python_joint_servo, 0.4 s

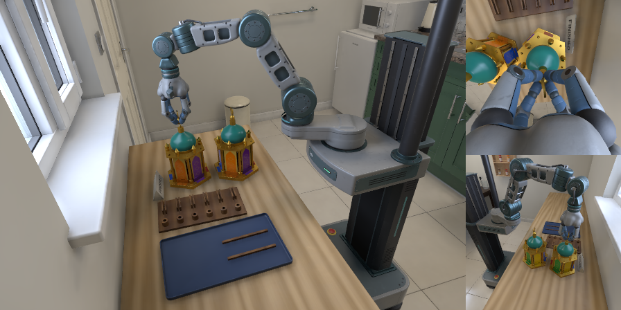R joints 26 -5 24 80 0 76 34, 606 -230 264, 0 0 -100, 56 -83 1, 11, tips 0 -15 156, 14 0 157, 0 15 157, -15 0 157. Torso joints 583. Base. Camera 665 800 730, -20 -82 -54, -96 28 -7
arm.servo_j([0.457, -0.083, 0.416, 1.400, 0.008, 1.320, 0.590])
arm.gripper.move(0.011)
arm.move_thumb(0.000, -0.015, 0.156)
arm.move_index(0.014, 0.000, 0.157)
arm.move_middle(0.000, 0.015, 0.157)
arm.move_ring(-0.015, 0.000, 0.157)
torso.move(0.583)
base.move(0.000, 0.000, 0.000)

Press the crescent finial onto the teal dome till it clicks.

arm.servo_j([0.460, -0.088, 0.429, 1.412, 0.011, 1.304, 0.562])
arm.gripper.move(0.000)
arm.move_thumb(0.000, 0.021, 0.127)
arm.move_index(-0.037, 0.000, 0.103)
arm.move_middle(0.000, -0.034, 0.106)
arm.move_ring(0.035, 0.000, 0.104)
